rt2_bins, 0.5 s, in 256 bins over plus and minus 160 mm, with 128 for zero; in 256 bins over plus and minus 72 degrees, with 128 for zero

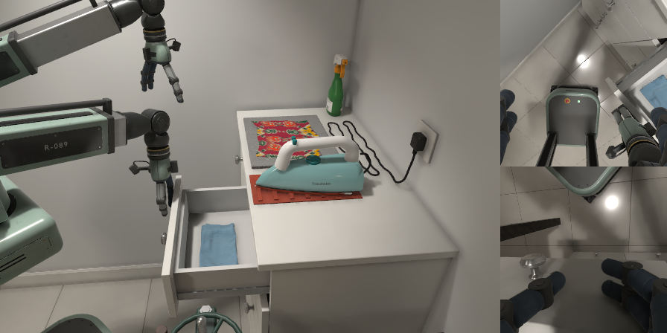R 444 -220 896, -14 -16 -98, 70 69 -21, 34, tips 0 -26 145, 12 25 147, -12 25 146. L 596 -71 1154, 0 0 -100, 0 -100 0, 126, tips 0 75 145, 12 -74 147, -12 -74 147. Camera -22 -924 1546, 64 54 -54, 64 -77 0

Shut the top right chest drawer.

0 163 92 129 121 113 130 185 128 128 128 128 128 128 128 128 128 128 128 128 128 128 128 0 128 128 128 128 128 128 128 128 128
